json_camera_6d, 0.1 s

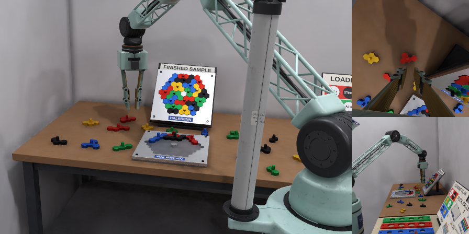R -194 -58 1668, -4 95 32, 95 -6 30, 26. Base. Camera 609, 5 -94 -34
{"arm": {"position": [-0.194, -0.058, 1.668], "rotation": [-0.303, -0.314, 0.900, 0.952, -0.063, 0.298], "gripper": 0.026}, "base": [0.000, 0.000, 0.000]}

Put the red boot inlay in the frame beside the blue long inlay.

{"arm": {"position": [-0.220, -0.068, 1.702], "rotation": [-0.302, -0.340, 0.891, 0.952, -0.054, 0.302], "gripper": 0.026}, "base": [0.000, 0.000, 0.000]}
